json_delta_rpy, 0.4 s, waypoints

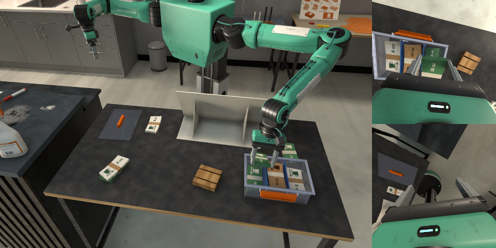R 425 -418 323, 0 -1 -100, -39 -92 1, 110. L 437 620 170, 25 8 -96, 50 -86 6, 63. Base. Camera 1097 824 893, -58 -51 -64, -64 77 -2

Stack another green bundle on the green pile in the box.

{"right": {"position": {"x": -1.4, "y": -0.6, "z": 0.4}, "rotation": {"roll": 0.0, "pitch": -0.1, "yaw": 0.0}}, "left": {"position": {"x": 7.0, "y": -1.1, "z": -2.1}, "rotation": {"roll": 0.1, "pitch": -0.3, "yaw": -1.4}, "grip": 0.51}, "base": {"forward": 0.0, "left": -0.1, "turn_left": 0.0}}
